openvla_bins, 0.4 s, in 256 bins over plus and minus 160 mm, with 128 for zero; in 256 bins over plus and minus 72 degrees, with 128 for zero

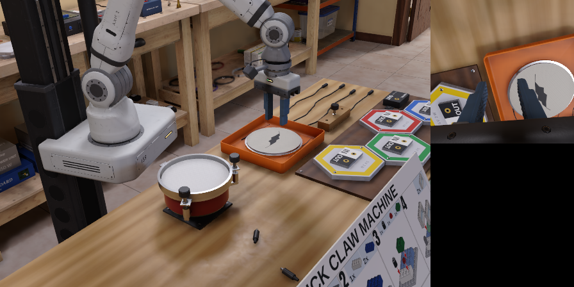R 155 -67 1192, 5 88 48, -67 -32 67, 38. Base. Camera 673, -5 -88 -48

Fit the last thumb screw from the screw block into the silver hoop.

173 99 175 126 94 110 89 128 128 128
